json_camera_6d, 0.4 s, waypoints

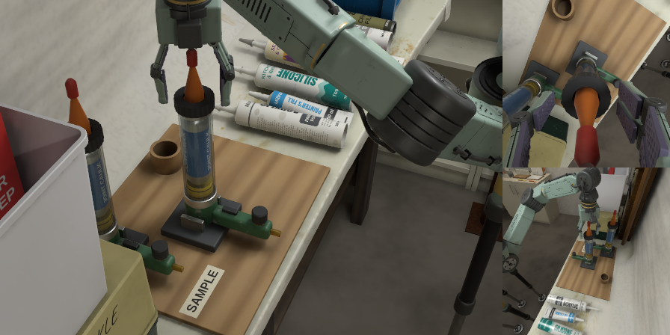R -83 -110 1012, 0 74 67, 100 -5 6, 76. Base. Camera 877, 0 -74 -67
{"arm": {"position": [-0.083, -0.110, 1.012], "rotation": [-0.082, -0.665, 0.742, 0.997, -0.054, 0.062], "gripper": 0.076}, "base": [0.000, 0.000, 0.000]}

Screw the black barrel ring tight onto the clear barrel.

{"arm": {"position": [-0.083, -0.103, 1.018], "rotation": [-0.440, -0.600, 0.668, 0.898, -0.295, 0.327], "gripper": 0.076}, "base": [0.000, 0.000, 0.000]}
